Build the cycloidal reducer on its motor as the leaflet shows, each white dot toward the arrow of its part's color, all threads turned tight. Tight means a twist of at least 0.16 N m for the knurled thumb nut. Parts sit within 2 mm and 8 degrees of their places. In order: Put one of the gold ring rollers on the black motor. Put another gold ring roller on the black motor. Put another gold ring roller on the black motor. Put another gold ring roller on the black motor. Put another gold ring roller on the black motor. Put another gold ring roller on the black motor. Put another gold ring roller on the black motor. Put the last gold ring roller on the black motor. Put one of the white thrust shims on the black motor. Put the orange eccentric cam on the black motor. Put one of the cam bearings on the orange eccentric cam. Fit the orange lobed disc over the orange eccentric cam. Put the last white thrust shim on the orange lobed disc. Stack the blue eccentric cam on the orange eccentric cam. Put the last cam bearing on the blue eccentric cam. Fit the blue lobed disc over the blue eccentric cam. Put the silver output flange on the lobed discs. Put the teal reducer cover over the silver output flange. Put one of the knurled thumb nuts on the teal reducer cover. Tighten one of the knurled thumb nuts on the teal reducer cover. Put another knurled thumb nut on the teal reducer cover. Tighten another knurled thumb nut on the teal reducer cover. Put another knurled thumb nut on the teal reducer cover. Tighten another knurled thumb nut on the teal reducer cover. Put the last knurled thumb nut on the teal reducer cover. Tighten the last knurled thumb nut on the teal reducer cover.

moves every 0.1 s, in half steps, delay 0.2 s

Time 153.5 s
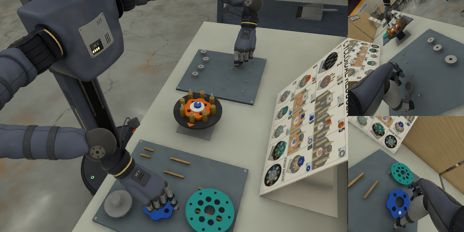C547 R473665332500600500589500454069t515489624i515604624m506544574r490540566l478539560e372598341 L550673478500600500535500594028t516483606i516424608m506457574r490460566l479461559e510622559

L501514501
hold
hold
Lt501496500i501504500
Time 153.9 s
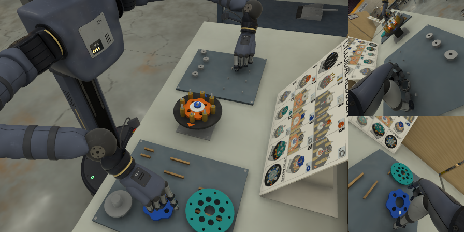C547 R473665332500600500589500454069t515489624i515604624m506544574r490540566l478539560e372598341 L550677478500600500535500594028t516483606i516424608m506457574r490460566l479461559e510623559

Lt501495500i501505500
Li501505500
Li500505500
Lt500499500i500505500
Lt500499500i500505500
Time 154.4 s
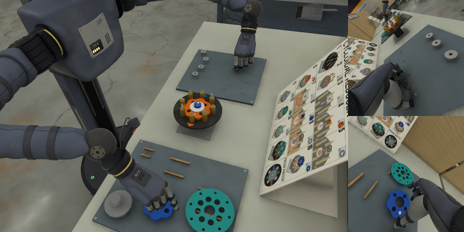C547 R473665332500600500589500454069t515489624i515604624m506544574r490540566l478539560e372598341 L550677478500600500535500594021t517478606i517429608m506457574r490460566l479461559e510623559

Lt500497500i500505500
Lt500499499i500501499
Lt500496499i500503498m500500498r500500498l500499499
Lt500493498i501506497m500500497r500500497l501500497
Lm500500497r500500497l501499497
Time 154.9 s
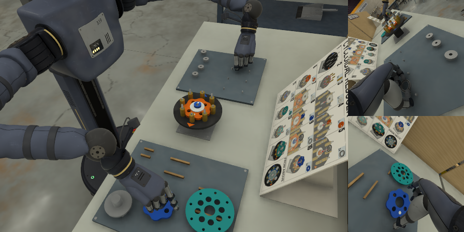C547 R473665332500600500589500454069t515489624i515604624m506544574r490540566l478539560e372598341 L550677478500600500535500594018t517477606i517433608m506457573r490460566l478461559e510623559

Lt501493498i502508497m500500497r500500497
Lt500495498i501506498m500500497r500500497l501499498
Lt500497499i500505499m500500497r500500497l500500498
Lm500500497r500500497l500500498
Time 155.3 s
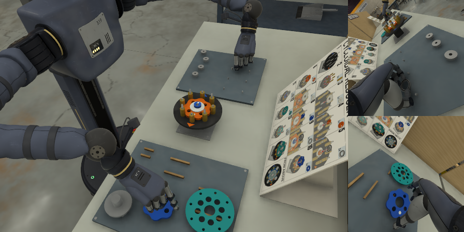C547 R473665332500600500589500454069t515489624i515604624m506544574r490540566l478539560e372598341 L550677478500600500535500594017t517476607i518432608m506456569r490460562l479460556e510623559

Lr500499498l500499498
L499496499i501505498m500499498
L499478499r500498499
L498456494500498500500
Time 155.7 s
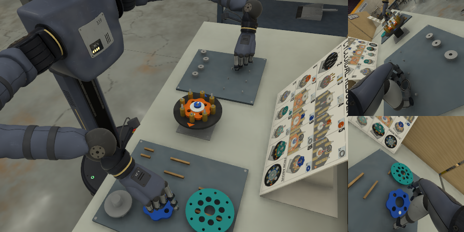C547 R473665332500600500589500454069t515489624i515604624m506544574r490540566l478539560e372598341 L550677478500600500535500594017t517476607i517432608m506456566r490459559l479459553e510623559

L487440479500494500500
L471436459500490500500e507478493
L458446435500490500500e511482485
L451460421500488500500e514488477
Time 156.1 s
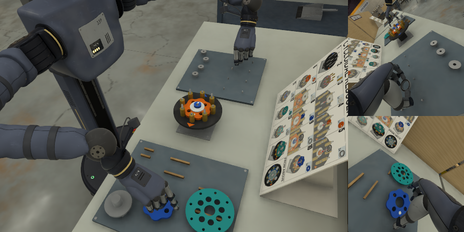C547 R473665332500600500589500454069t515489624i515604624m506544574r490540566l478539560e372598341 L547665474500600500531500595018t517476607i517432608m506455565r490458558l479459553e511619558

L447466416500488500500e517490468
R500500500 L447464416500488500500e519490461
L447464416500490500500e521488454
L447466416499490501500e521488449
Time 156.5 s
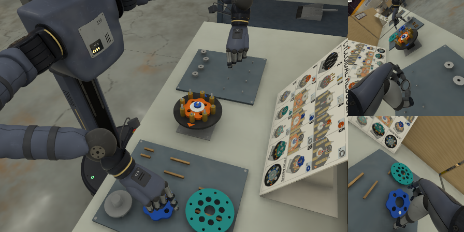C547 R473665332500600500589500454069t515489624i515604624m506544574r490540566l478539560e372598341 L536657456500600501523499597018t517476607i517432608m506455565r490458558l479459553e515617552

L447466416499488501500e522486440
L445464415500488500500e521484433
L445466415500488500500e518480433
L447470416499488499500
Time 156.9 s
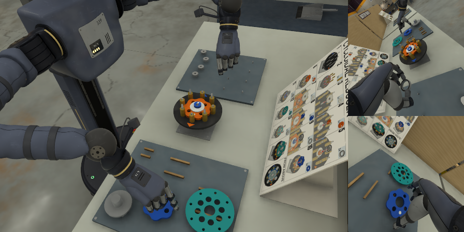C547 R473665332500600500589500454069t515489624i515604624m506544574r490540566l478539560e372598341 L523649436500600501514499599018t517476607i517432608m506455565r490458558l479459553e519614539

L445478415499488499500
L444484413500490500500
L445488415500490500500
L451498423500490500500e500488422
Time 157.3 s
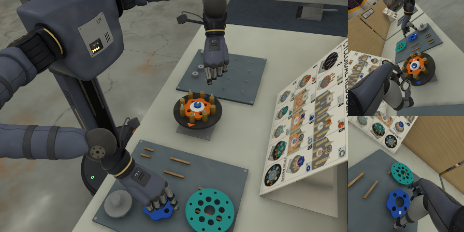C547 R473665332500600500589500454069t515489624i515604624m506544574r490540566l478539560e372598340 L513645420500600501507499600018t517476607i517432608m506455565r490458558l479459553e522610522

L462520443499490501500e496498445
L477540465497492500500
L490542485
L497534497
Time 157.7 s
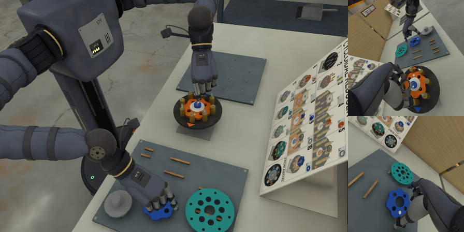C547 R473665332500600500589500454069t515489624i515604624m506544574r490540566l478539560e372598341 L504648407500600500500500600018t517476607i517432608m506455565r490458558l479459553e521610509

L500520500500500500500
L501510501m500500501
hold
hold
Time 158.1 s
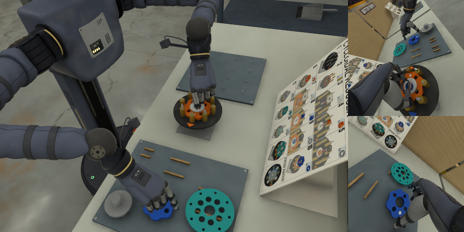C547 R473665332500600500589500454069t515489624i515604624m506544574r490540566l478539560e372598341 L504653406500600500499500600018t517476607i517432608m506455566r490458558l479459553e521612508

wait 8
L497500500
L496502498
L497506500
L500510500
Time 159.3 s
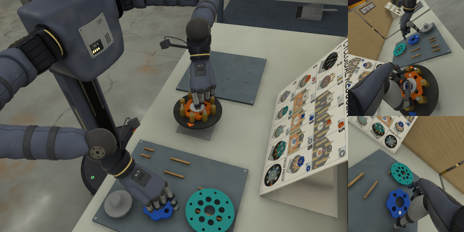C547 R473665332500600500589500454069t515489624i515604624m506544574r490540566l478539560e372598341 L504654406500600500499500600018t517476607i517432608m506455566r490458558l479459553e521612508

L500510500
L500508500
L500504500
L500502500
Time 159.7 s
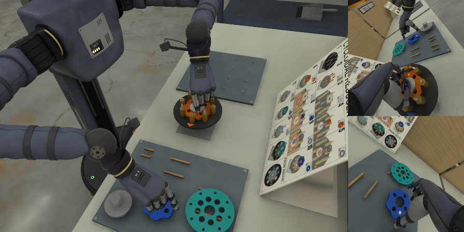C547 R473665332500600500589500454069t515489624i515604624m506544574r490540566l478539560e372598341 L504656406500600500499500600018t517476607i517432608m506455566r490458558l479459553e521614508

L501500501
L500500503
L499500501
L497500500
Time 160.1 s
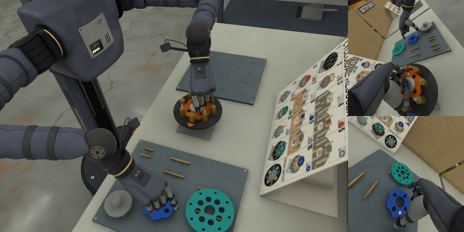C547 R473665332500600500589500454069t515489624i515604624m506544574r490540566l478539560e372598341 L504656406500600500499500600018t517476607i517432608m506455566r490458558l479459553e521614509

hold
L499502499
L500502497
L501502499
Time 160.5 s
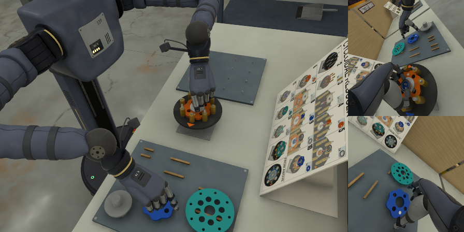C547 R473665332500600500589500454069t515489624i515604624m506544574r490540566l478539560e372598341 L504656406500600500499500600018t517476607i517432608m506455566r490458558l479459553e521614508

L500506500
L500510500
hold
hold
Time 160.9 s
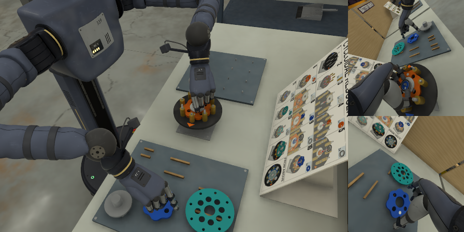C547 R473665332500600500589500454069t515489624i515604624m506544574r490540566l478539560e372598341 L504657406500600500499500600018t517476607i517432608m506455566r490458558l479459553e521615508

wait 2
Lt501497498
Lt501496498m500500499
Li501506498m500500498r499500499l500500499
Lt500495498r499499498l500499499
Lt500494497i501507497m500500498l500499499
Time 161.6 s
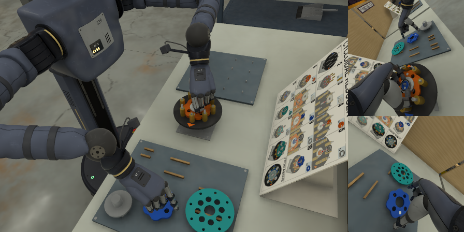C547 R473665332500600500589500454069t515489624i515604624m506544574r490540566l478539560e372598341 L504658406500600500499500600018t517476607i517432608m506455566r490458558l479459553e521615508

Li501508497
Lt500493497l500500499
hold
R500504500 L500502500t500495498i501506498
R500518500 Lt500499500i500502500
R501532501 Lt500501500i500499500l500500501
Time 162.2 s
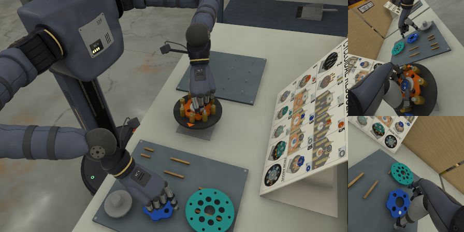C547 R473665332500600500589500454069t515489624i515604624m506544574r490540566l478539560e372598341 L504658406500600500499500600018t517476607i517432608m506455563r490457556l478458551e521615508

R501532501 Lt500503500i500498500
R500526500t500508501i500492501 L500498500t500504500i500496500
R500514500 L500480500t499504500i499496500
Ri500493500 L499460501t499501500i499496500m500501503r500501502l501500501
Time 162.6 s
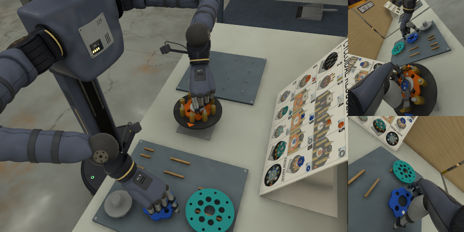C547 R473671332500600500589500454068t515490624i515604624m506544574r490540566l478539560e374600340 L504658406500600500499500600020t517478607i517431608m506455563r490457556l478458552e521615508

Rt499504500i500495500 L500448500m500500506r500500504l501502504
Ri500496501 L500444500i500499499m500501507r500502505l500501504e501466499
Rt500508502i500493502m500500498r500500498l500500498 L500448500m500500506r500500504l500501502
Rt500511502i500489502m500500497r500500497l501500497 L500458500m500500505r500500502l501501503
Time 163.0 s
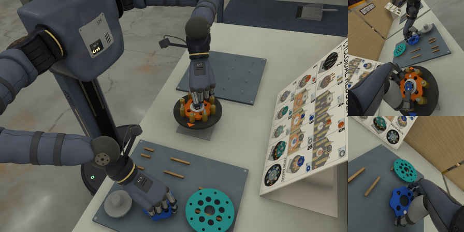C547 R473672332500600500589500454058t515497624i515595625m506544574r490540566l478539560e374600340 L504649406500600500499500600024t516480607i516426608m506456568r490458560l478460554e521610508

Rt501511501m500500497 L500478500r500500502
Rm500500497r500500497l501501497 Lr500500502l501501503
Rm500500497r500500497
Rt500510501m500500497l501501498 Lr500500501
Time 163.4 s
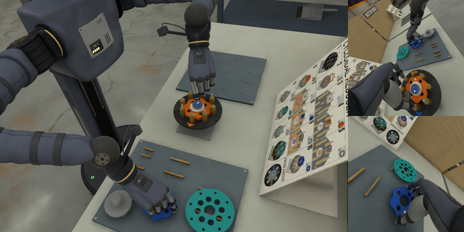C547 R473672332500600500589500454056t515498625i515595626m506544571r490540563l479539556e374600340 L504642406500600500499500600024t516480607i516426607m506456574r490458564l479461558e521607507

Rm500500497r500500497l500500498 Lr500501501l500500501
hold
Rm500500497r500501497l500500498 Li500500501
Lt501502505i500496507m499500506
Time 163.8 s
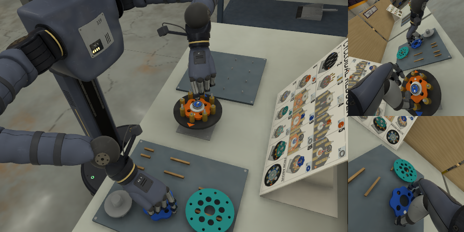C547 R473672332500600500589500454056t515498625i515595626m506544567r490540559l479540554e374600340 L504642406500600500499500600024t516480607i516426607m506456574r490459565l479461559e521607507

Rm500500497r500501498l500501498 Lt501511513i501486515m499496523
Lt502522516i505475515m499473543r500500501
Lt497528510i505476508m500449543r500501501
Rm500501499r499501499l500501499 Lt499520503i505488502m500444525
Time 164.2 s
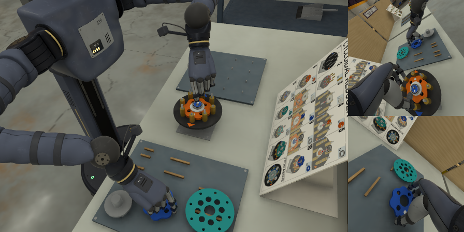C547 R473672332500600500589500454056t515498625i515595626m506544564r490541557l478541551e374600340 L504642406500600500499500600047t518491620i518410623m505451601r490459565l478461560e521607507

Lt498509500i503497501m502468506
Lt500503499i502497499m501484499
Li501497499
hold
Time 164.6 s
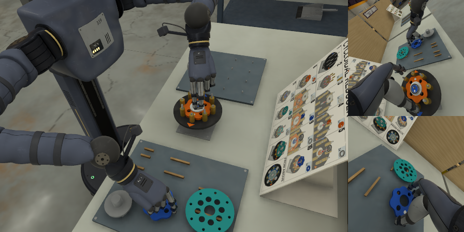C547 R473672332500600500589500454057t515498625i515595626m506545563r490542556l478542551e374600340 L504642406500600500499500600096t515511623i523396624m506396625r490460566l478461560e521607507

hold
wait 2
R500478500 L503502524t500490501i500510501m500505500
R499458501500502500500 L506504548t500483501i500517501m500512500
R502444509500514500500 L511508573500498500500t499484501i500515501m500512500
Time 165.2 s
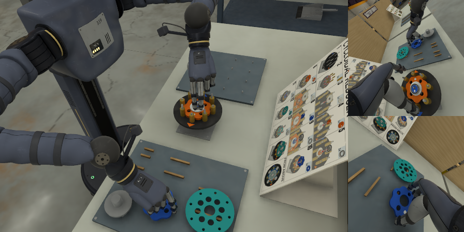C547 R473671332500600500589500454057t515498625i515595626m506545563r490542556l478542551e373600340 L504643407500600500499500600096t516509623i523397625m506395625r490460566l478461560e521607509

R506442516500528500500e510476502 L513510587t499487500i500513500m500512500
R512450529500534500500e525474501 L516512596500498500500t500486500i500513500m500512500
R519460542500536500500e540470502 L515514599t500486500i500512500m500512500
R521472551500538500500 L515518601501498501500t500488500i500512500m500512500
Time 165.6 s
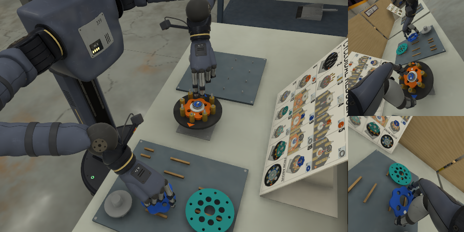C547 R474660334500600500582500443057t515498625i515595626m506545563r490542556l478542550e375596341 L506644422500600500498500600065t515492624i523415625m506409625r490460566l478461560e522609527

R521478554500538500500 L515520599t500491500i500505500m500512500
R522480555500536500500 L516522599500498500500t500498500i500505500m500512500e464506604
R522480555500536503500 L515524599500498500500t500498500i500503500m500505500e456500604
R524480554501538501500 L513524598501498501500t500501500i501500500m501500500
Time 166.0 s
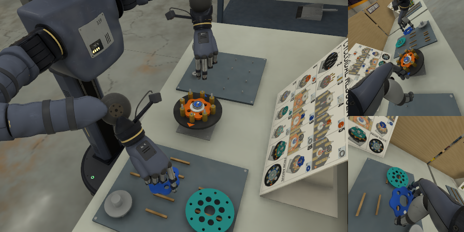C547 R478654345501600500563500422057t515498625i515595626m506545563r490542556l478542550e387590342 L510648444500600500497500600036t515477624i523427625m506425625r490460566l478461560e516611550

R524480554500538500500 L514524597501498501500t500495499i500502499m500501499r500500499l500500499
R522480555500538500500 L516524599500498500500t500498500i500501500m500502500r500499500l501500500
R522480555500536500500 L515524599501498499500t500497500i500502500m500502500
R522480555501536501500e576478537 L513524596503498500500t501494499i500504500m500503500r500500498l500499498
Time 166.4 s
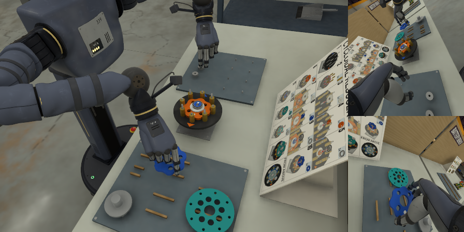C547 R483650356500600500539500408057t515498625i515595626m506545563r490542556l478542550e403584346 L513654465500600500495500600031t515475624i524430625m506429625r490460566l478461559e503611571

R522480555501538501500e574478541 L513522590501498501500t500501500i500500501m500501500r500501500l500499500
R524480554500538500500e570482542 L512524577500498500500i500499500l500500501
R524480554500536500500 L510528563500498500500i500498500r500500501
R521482554499536501500e565482549 L505532536
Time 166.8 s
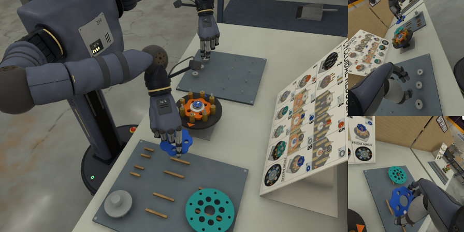C547 R488646368500600500512500401057t515498625i515595626m506545563r490542556l478542550e419580354 L516659485500600500493500600027t515473624i524432626m506431625r490460565l479460559e488609585

R522482555501536501500e560468559 L502530514
R525484555501536501500e556458568 L501522504
R524486554500536500500e552458574 L501510501
R522490555500538500500e550468574
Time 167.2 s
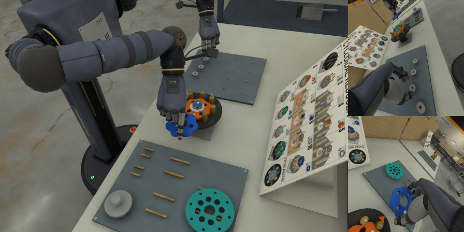C547 R493642380500600500485500401057t515498625i515595626m506545563r490542556l478542550e432574366 L517665492500600500493500600030t515475624i524431625m506431625r490460566l479461560e485609588

R524492557500538500500e549490567
R524494557500536500500e548508557
R524496557500536500500
R522498555500536500500e544528546
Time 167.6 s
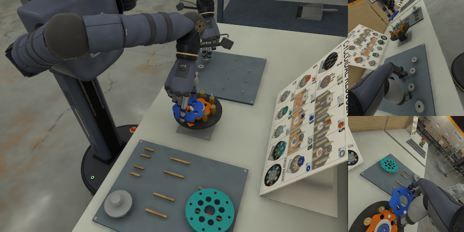C547 R499640394500600500455500411057t515498625i515595626m506545563r490542556l478542550e443571381 L517666492500600500493500600030t515475624i524431625m506431625r490460566l479461560e485609588

R522502555500536500500e542542541
R519520545500534500500e535552528
R512538532500532500500e533552522 L500500500
R506542516501520499500e519542507
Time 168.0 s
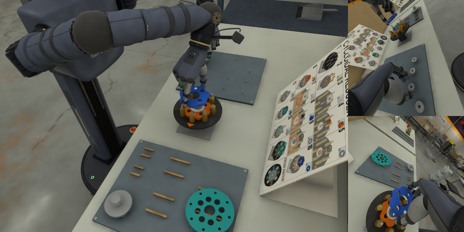C547 R503640404500600500435499424057t515498625i515595626m506545563r490542556l478542550e452579389 L517666492500600500493500600030t515475624i524431625m506431625r490460566l479461560e485609588

R501536504501506499500e509532495
R499522499t499510501i501490501r500501500
R499510499
hold
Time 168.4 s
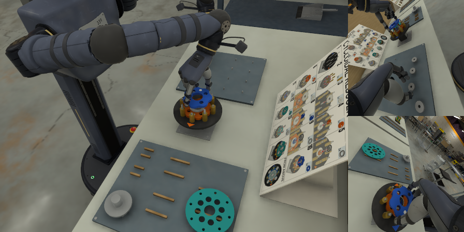C547 R504648407500600500426500432057t515498625i515595626m506545563r490542556l478542550e454586390 L517666492500600500493500600030t515475624i524431625m506431625r490460566l479461560e485609588

R500502500
hold
hold
hold
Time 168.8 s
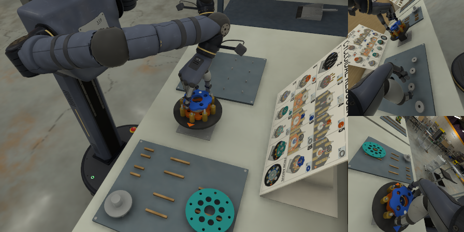C547 R504649407500600500427500432056t515498625i515595626m506545563r490543556l478542550e454587390 L517666492500600500493500600030t515475624i524431625m506431625r490460566l479461560e485609588

hold
R500500500501502501500
R501502499
R501508499t501511502
R500510500
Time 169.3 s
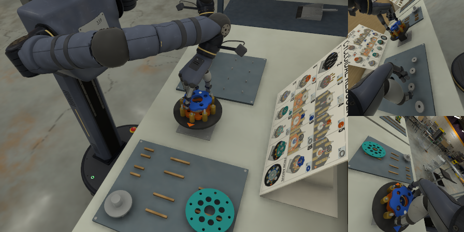C547 R504649407499600501426500433056t515498624i515595626m506545563r490543556l478542550e455587390 L517666492500600500493500600030t515475624i524431625m506431625r490460566l479461560e485609588

R499512501
R499510499
R499510499e504516496
R500510500
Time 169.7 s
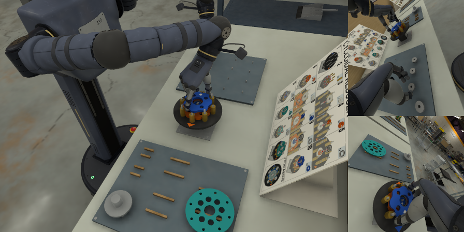C547 R504652407499600501426500433056t515498625i515595626m506545563r490543556l478542550e455589390 L517666492500600500493500600030t515475624i524431625m506431625r490460566l479461560e485609588

hold
R501502499
R501500501
hold
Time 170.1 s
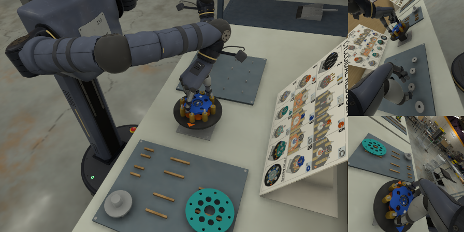C547 R505653407499600501426500433056t515498625i515595626m506545563r490543556l478542550e455591389 L517666492500600500493500600030t515475624i524431625m506431625r490460566l479461560e485609588

R499500501
R497500500
R496500498
R497500497
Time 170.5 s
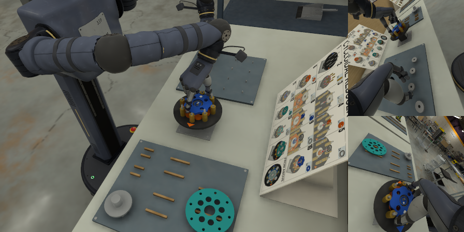C547 R505654407499600501426500433056t515498625i515595626m506545563r490543556l478542550e455591389 L517666492500600500493500600030t515475624i524431625m506431625r490460566l479461560e485609588

R500500497
R503502497
R501506499t502511501i500490501
R499510501
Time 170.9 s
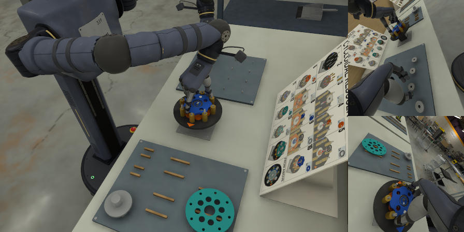C547 R505654407499600501426500433057t515498625i515595626m506545563r490543556l478542550e455591389 L517666492500600500493500600030t515475624i524431625m506431625r490460566l479461560e485609588

hold
hold
R500502500
Rt499510501
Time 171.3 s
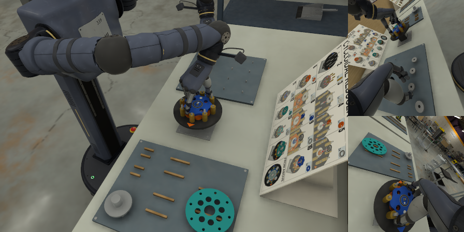C547 R504655407499600501426500433056t516498625i515595626m506545563r490543556l478542550e455591389 L517666492500600500493500600030t515475624i524431625m506431625r490460566l479461560e485609588

Rt500507501i500493501
Rt500502500i500498500
Rt500499500i500501500
R500502500t500498500i500502500
Rt500497500i500503500
hold
Rt501500500
Rt500501500
R499496499
R500484500
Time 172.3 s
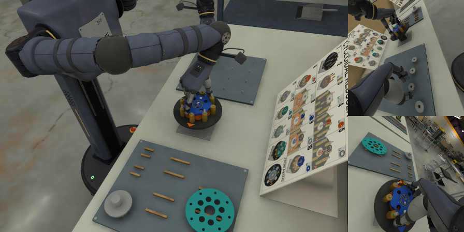C547 R505655407499600501426500433061t517495625i515599625m506545563r490543556l478542550e455592389 L517666492500600500493500600030t515475624i524431625m506431625r490460566l479461560e485609588

R500470500i500501500m500500501e497476505
R500458500t499499500i500501500m500499505r500499502l500499501e492460509
R499452501t499498500m500500506r500498506l501498505e492456512
R499456501m500500506r500499504l500499504e495464512
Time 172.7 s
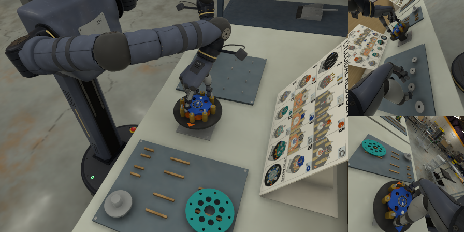C547 R505650407499600501426500433062t516495625i515600625m506544564r490543556l478541551e455587390 L517666492500600500493500600030t515475624i524431625m506431625r490460566l479461560e485609588

R500466500m500500506r500497504l501499506e494470511
R500482497m500499505r500498504
Rl501499504
Ri500501500l500500502
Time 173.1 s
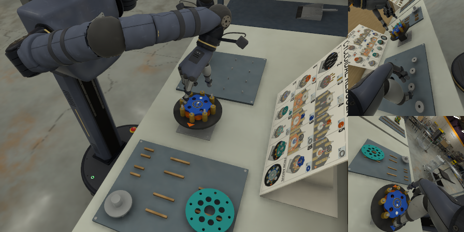C547 R504642407499600501426500433063t515493625i515600625m506544573r490539563l479539557e453581392 L517666492500600500493500600030t515475624i524431625m506431625r490460566l479461560e485609588

Rm500500501r500501501l500500501
Rt500499500r500501501
Ri502500500m500500505
Rt500497499i505502500m499504523
Rt500496499i507504499m498527543
Rt500496498i507506498m499550542r500500501
